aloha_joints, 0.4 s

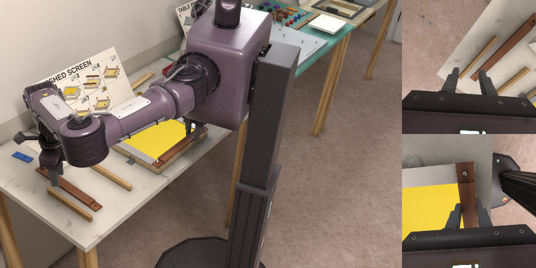R joints 68 48 -120 136 -65 -42 97, 188 -162 47, 0 0 -100, -97 25 0, 29. L joints 85 70 -95 108 -80 -5 -33, 421 338 156, 0 0 -100, 34 -94 0, 40. Torso joints 822. Base. Camera -291 1163 1131, 25 -75 -61, -93 -37 7
[1.476, 1.230, -1.665, 1.888, -1.403, -0.088, -0.571, 0.36, 1.190, 0.833, -2.092, 2.366, -1.132, -0.742, 1.686, 0.26, 0.822, 0.000, 0.000, 0.000]

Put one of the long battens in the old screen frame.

[1.476, 1.229, -1.665, 1.888, -1.403, -0.088, -0.571, 0.36, 1.190, 0.832, -2.092, 2.365, -1.132, -0.741, 1.688, 0.38, 0.822, 0.000, 0.000, 0.000]
